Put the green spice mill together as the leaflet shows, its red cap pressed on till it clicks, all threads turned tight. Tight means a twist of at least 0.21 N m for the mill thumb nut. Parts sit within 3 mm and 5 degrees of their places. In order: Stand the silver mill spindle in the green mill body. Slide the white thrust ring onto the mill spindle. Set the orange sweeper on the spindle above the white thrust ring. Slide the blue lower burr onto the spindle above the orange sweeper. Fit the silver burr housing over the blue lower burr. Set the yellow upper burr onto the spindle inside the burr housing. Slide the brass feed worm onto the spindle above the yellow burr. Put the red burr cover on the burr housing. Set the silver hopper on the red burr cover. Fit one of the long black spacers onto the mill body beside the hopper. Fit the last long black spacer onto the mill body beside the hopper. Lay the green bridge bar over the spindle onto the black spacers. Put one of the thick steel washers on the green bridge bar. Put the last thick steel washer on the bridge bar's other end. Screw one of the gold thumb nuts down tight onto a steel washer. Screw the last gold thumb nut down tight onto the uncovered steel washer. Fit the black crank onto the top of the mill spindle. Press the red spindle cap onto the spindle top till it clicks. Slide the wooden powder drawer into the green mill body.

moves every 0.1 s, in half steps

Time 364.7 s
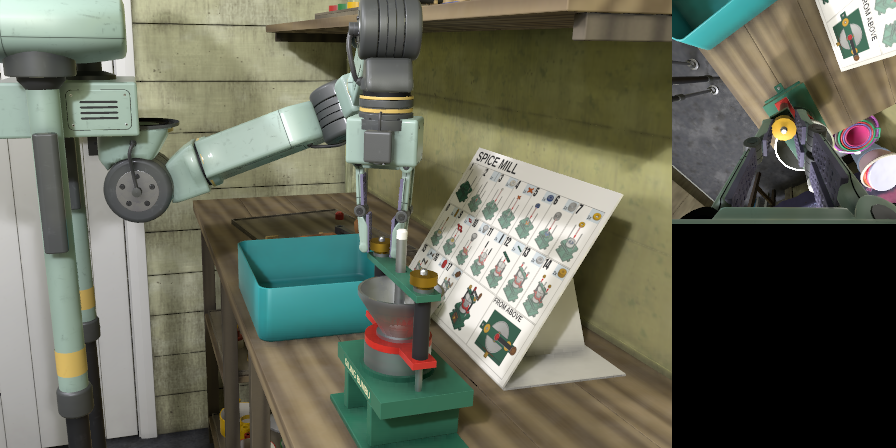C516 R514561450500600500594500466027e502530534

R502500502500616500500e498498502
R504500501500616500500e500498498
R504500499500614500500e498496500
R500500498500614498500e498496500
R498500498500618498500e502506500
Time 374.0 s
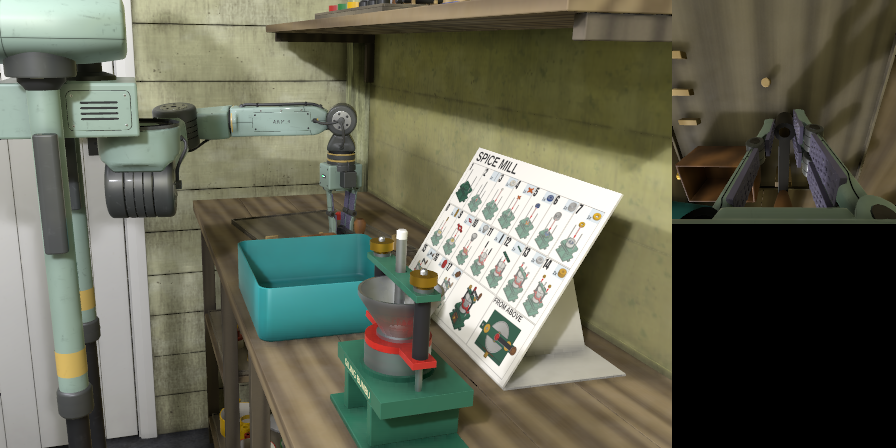C516 R501605626500600500589500545022e411548619

hold
hold
hold
hold
hold
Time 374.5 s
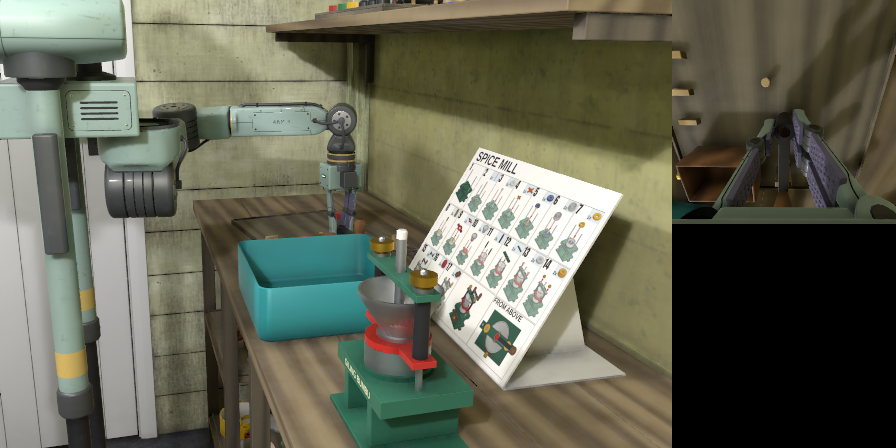C516 R501605626500600500589500545021e411548619

R500482500
R500462498
R499438490
R497428478e499462492
R496436452500502500500e495460491
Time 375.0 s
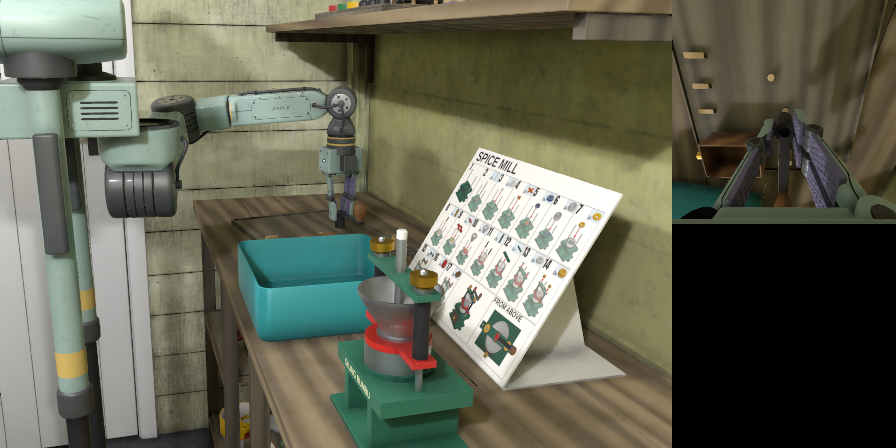C516 R501594624500600500589500545021e411543618

R492452424e495470493
R491462404500502500500e493474493
R490464396498502500500e499472492
R490468394e505470491
R491468392498504500500e511472492
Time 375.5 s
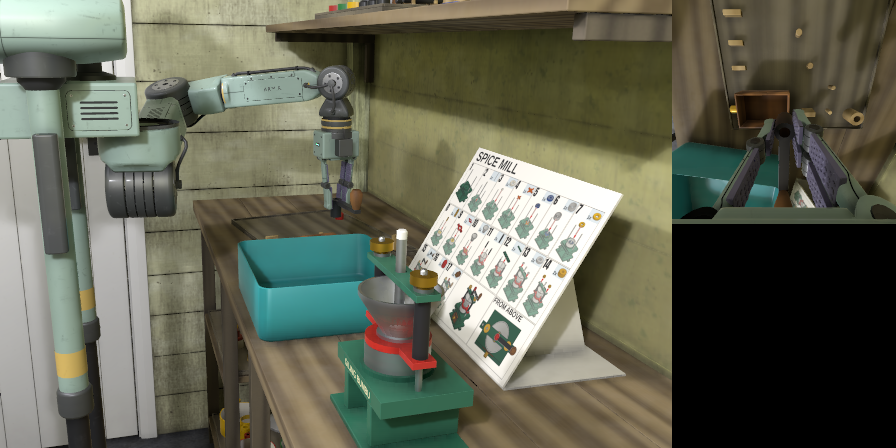C516 R498583600500600501590500544021e410535616

R493470390e519472491
R495474392498502500500e527470490
R497474391498502500500e535468489
R497474391498504500500
R499474389e560494496
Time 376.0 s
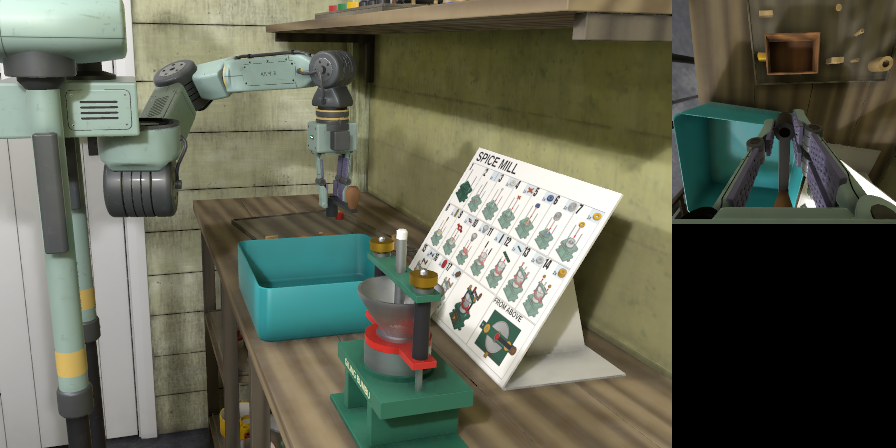C516 R497576571500600501591499541021e418526613

R501472391498502500500e570494493
R503472389e575482484
R503470391498502500500e584488483
R506470392498504500500e590488476
R508472396e597496471
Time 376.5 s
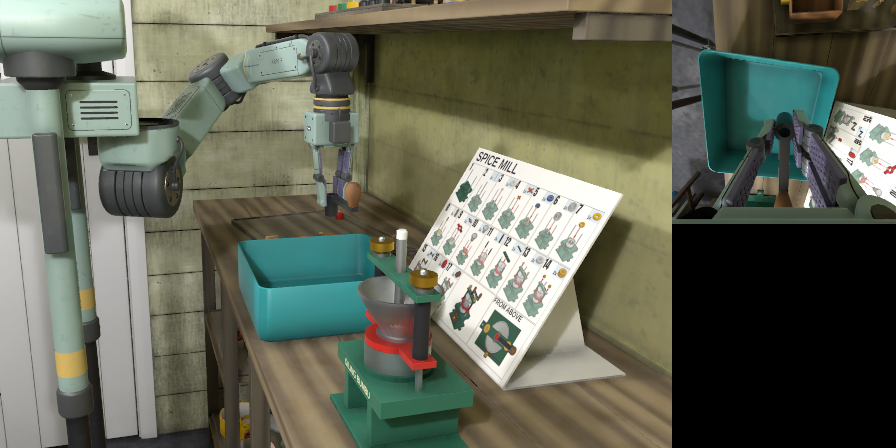C516 R497568543500600501592500539021e438523609

R510470392498502500500e600490460
R510468392498504500500e604494452
R512468391e599488440
R514468393498502500500e598496434
R514468393498502500500e593490423
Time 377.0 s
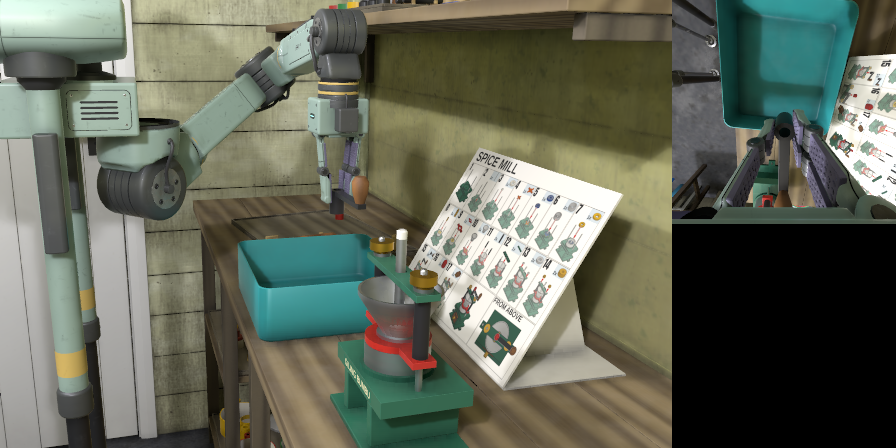C516 R500560514499600501593500537021e465520594

R516468395e588498419
R518468395498504498500e577490411
R518470397e570494408
R520468394e565496400
R522470396500502500500e551490398
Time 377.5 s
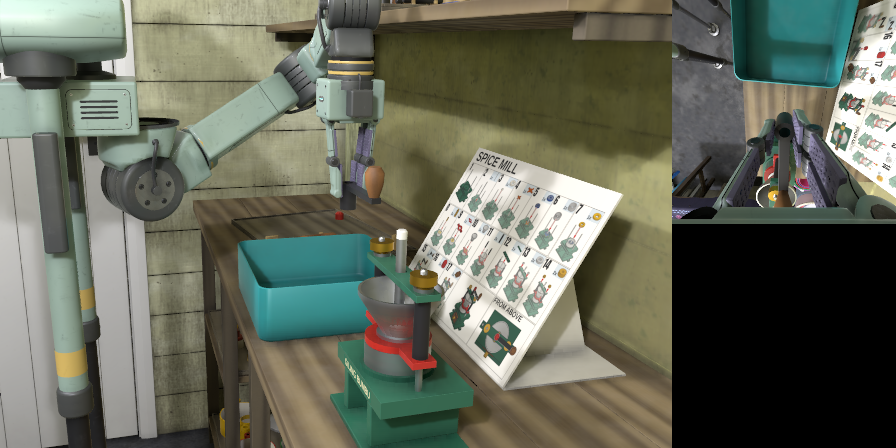C516 R504551486499600500594501535021e486518570

R525470398500504500500e535480398
R527470398e525476398
R529470397497502496500e526494396
R532472397498504498500e529510387
R534478396
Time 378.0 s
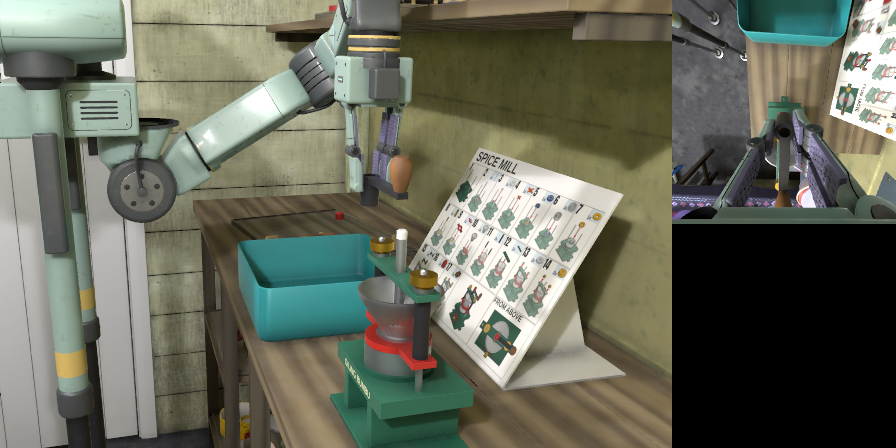C516 R511543459499600501595501532021e494516540

R534480396
R533482403497502496500
R532484411497504496500
R527490432e483498420
R520498453e484498444
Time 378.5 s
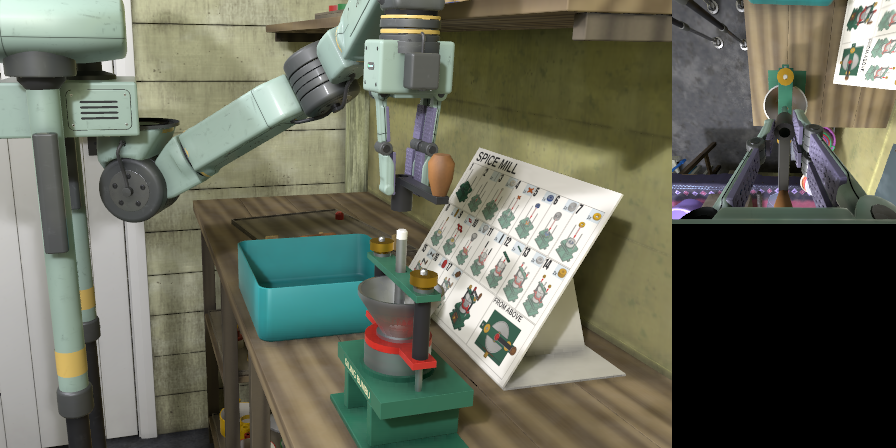C516 R519539434499600501595501530021e493516512

R513504476e493500475
R507508491
R504508499
hold
hold
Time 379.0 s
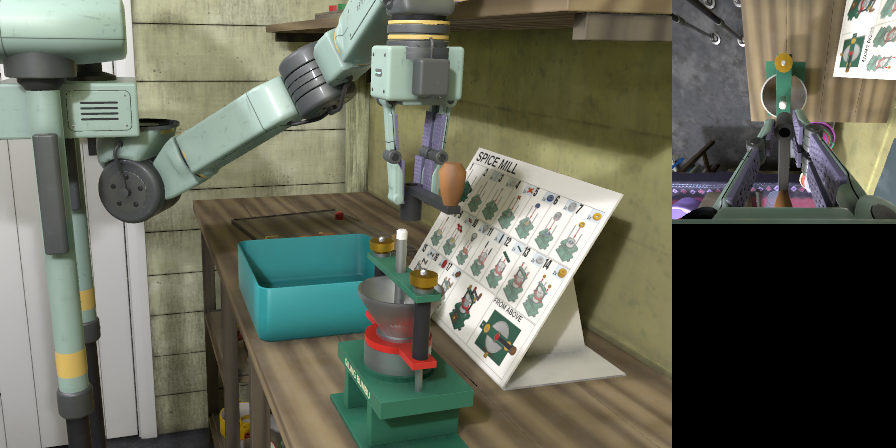C516 R520541431500600500595500530021e492517508

R500500500
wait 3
R495506509
R490514515
R490518515498498500500
R493516509
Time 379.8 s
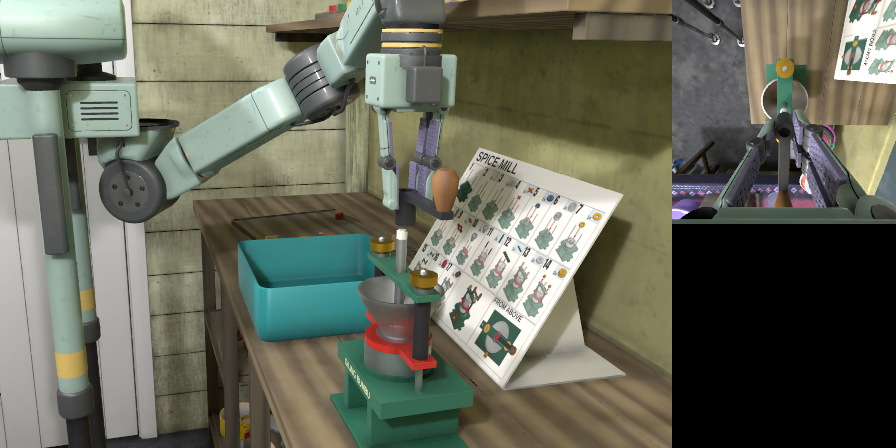C516 R519543433500600499595500531021e494518513

R497514504500500500500
R498512500
R500510500
hold
hold
hold
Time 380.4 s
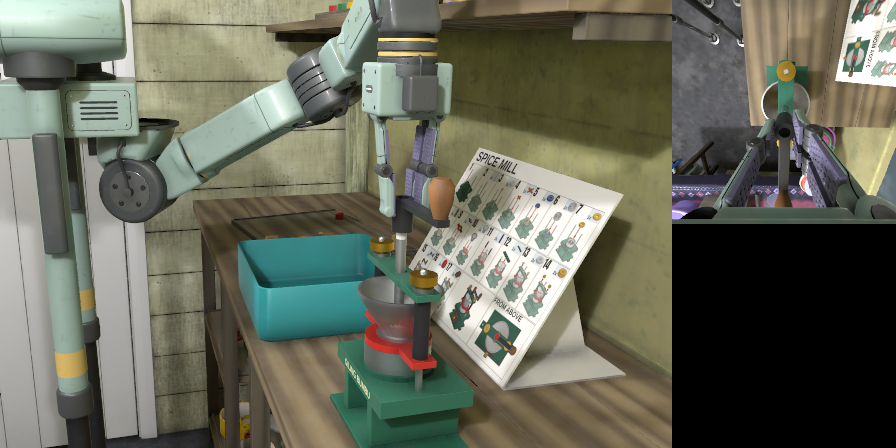C516 R518545434500600500595500531021e495518514

hold
R502498498
R503488496
R507480491
R506480487
R509486489500502500500
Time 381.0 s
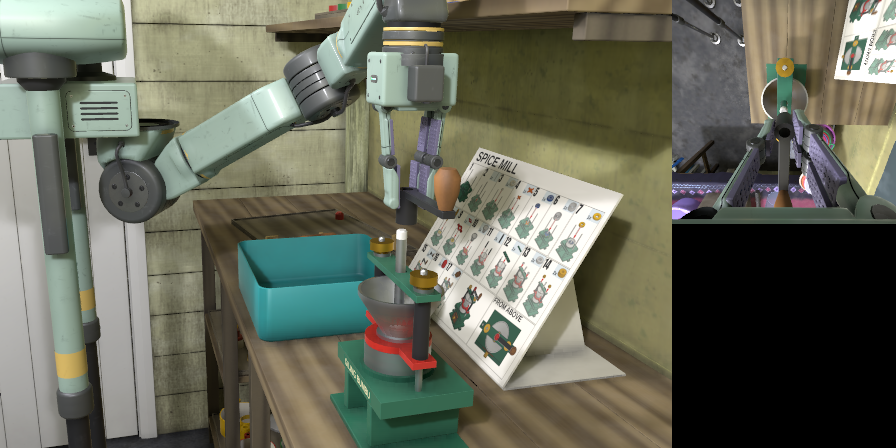C516 R520542432500600500595500531021e493518511

R507492493
R503496496
R502498498
hold
hold
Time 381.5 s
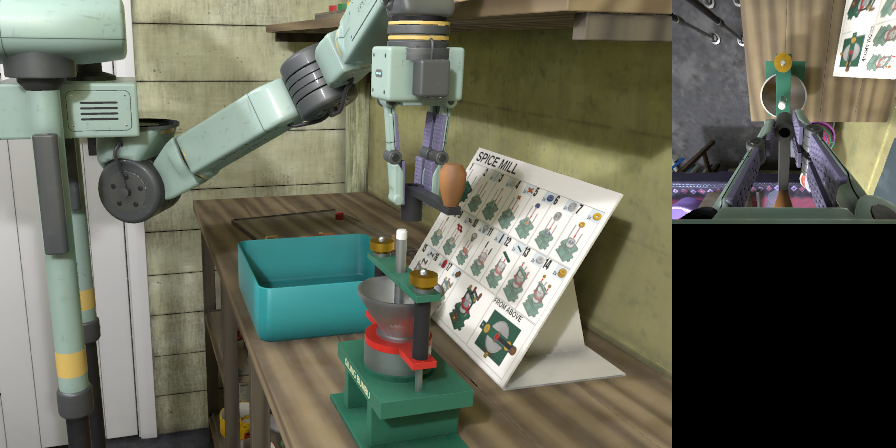C516 R521541431500600500595500530021e493518508

hold
hold
hold
R495504507
R490510515500498498500e506496529
R490512517498498498500e507496535
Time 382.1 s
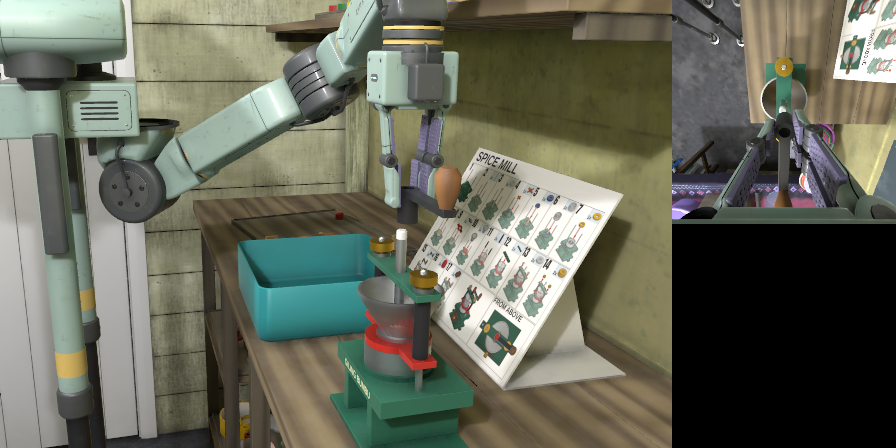C516 R519543433501600500595499531021e493517511

R490510515
R493506509
hold
R500504500
R502510500
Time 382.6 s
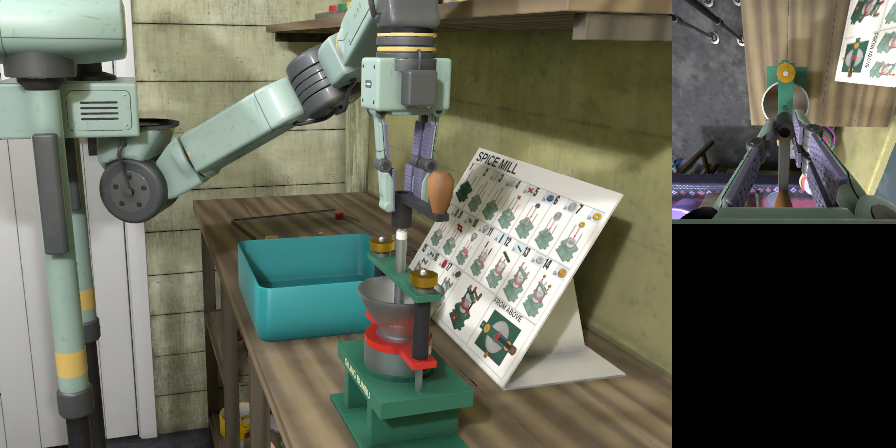C516 R518544435501600499595500531021e494518515

R502512500
R500510500
R500506500
hold
hold
R500500500
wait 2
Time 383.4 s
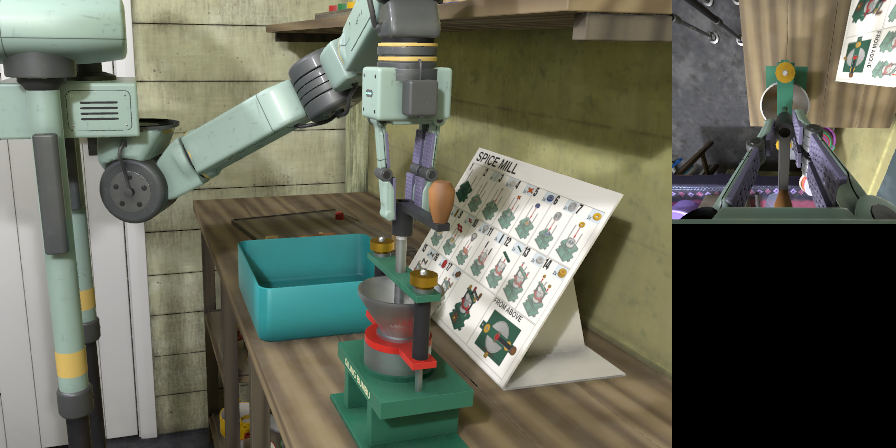C516 R519546435501600499595500531021e495519516

R500514500
R500530500
R500542500
R500542500
R500532502e506506513
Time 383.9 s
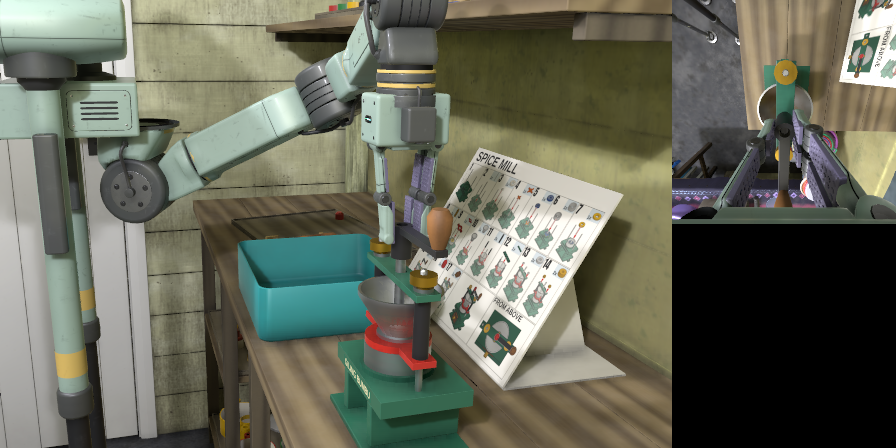C516 R519554435501600499595500531021e497523518

R500518500e503502508
R500508500
R500506500
hold
R500500500
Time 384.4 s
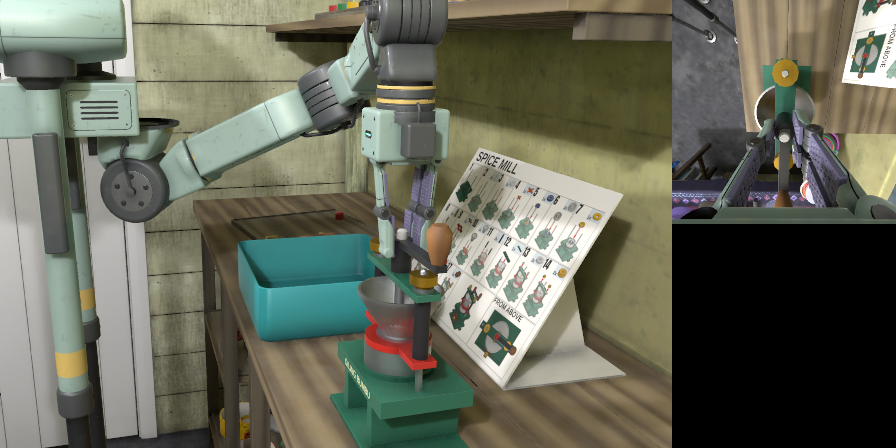C516 R519557435501600499595500531021e498523519

hold
hold
R500500500500500500513
hold
hold
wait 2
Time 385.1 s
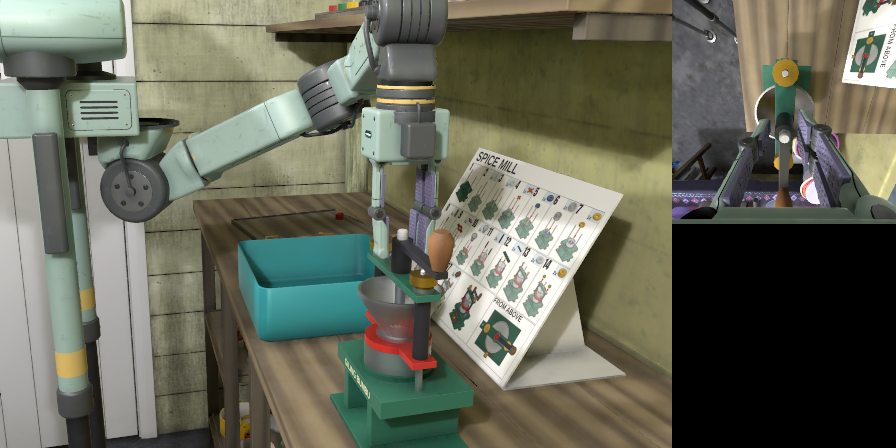C516 R519557435501600499595500531035e498523519

hold
R500490500
R500472500
R498450502
R499436506500498500500
R497446523500494500500e485470508
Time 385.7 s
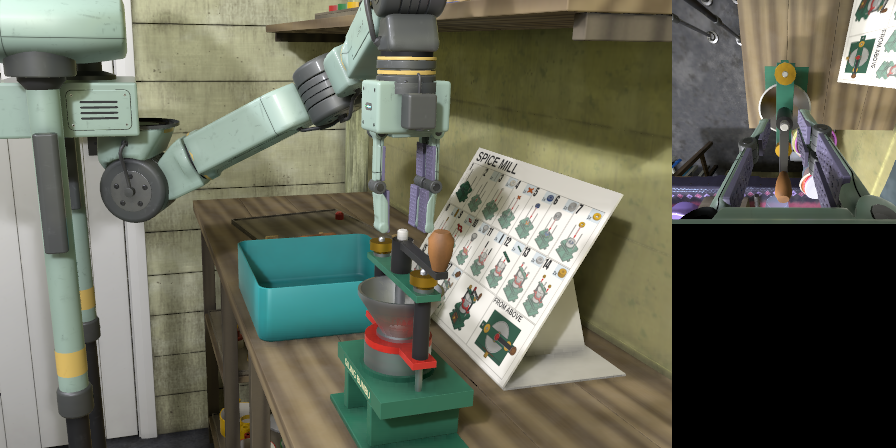C516 R519548435501600499595500531035e496520517

R492474545500490500500e493478541
R489500570500486500500e502492576
R484520591500482500500e504502602
R484530605500480500500e499506615
R482532609500480502500e493510616
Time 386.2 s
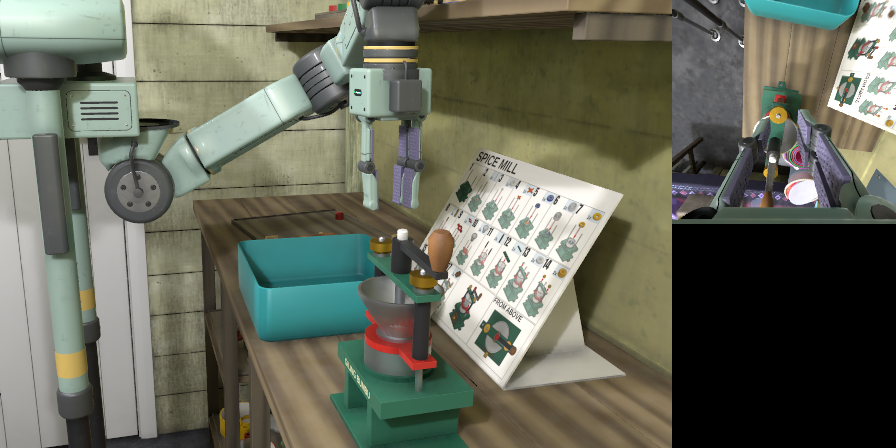C516 R515548455502600499590499544035e495518538

R482534607500478502500e485512613
R482536607502478502500e478516608
R484538607502480502500e474520604
R484538607500480502500e468524603
R484538607500478502500e461528602
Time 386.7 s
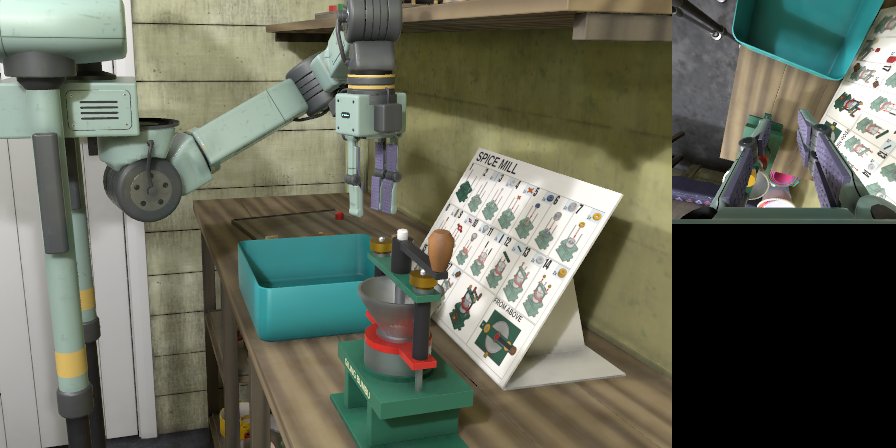C516 R511557483502600499580499560035e489522568

R484540607500478502500e455528597
R486538607502480502500e448528594
R486538609502480502500e442532591
R488536609500478502500e435534585
R488532607500478502500
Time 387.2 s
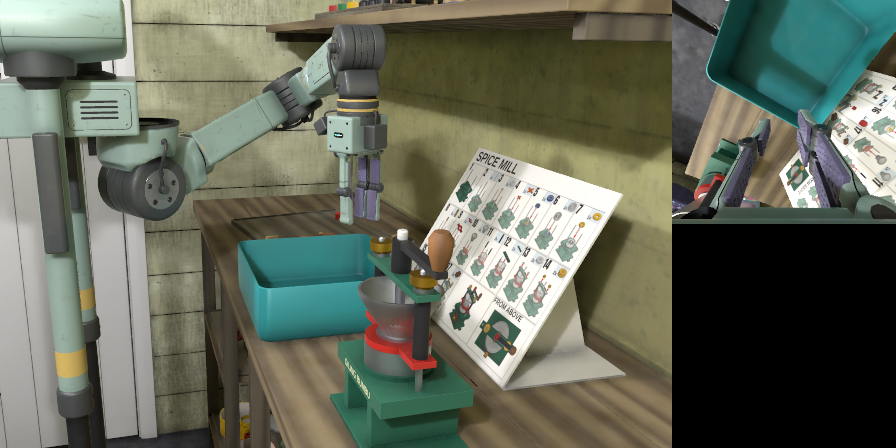C516 R507567511501600499567500574035e475530593

R488530609502478502500e423530573
R488530609502480502500e404504565
R488528609502480500500e399502558
R488524609502480500500e408518551
R490524608500478500500e405510541
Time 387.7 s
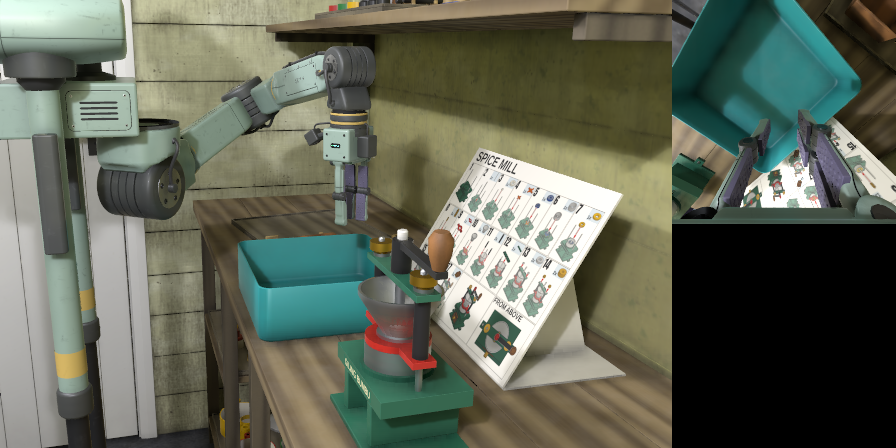C516 R504575540501600500551500586035e451536610

R493522610500478502500e401494531
R491518610502480502500e412502524
R491518612502478500500e420522523
R493518612500478500500e428524518
R493518610500478500500e430502507
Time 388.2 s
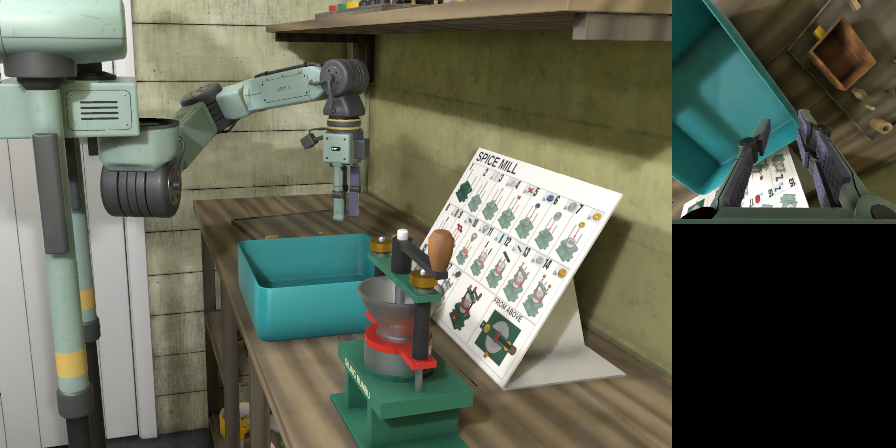C516 R502580570501600499533501594035e427539617

R493516612502478500500e430488501
R493516612502480500500e443494500
R495516610502480500500e458508502
R495518612502478500500e468514502
R495516612502478500500e478516503
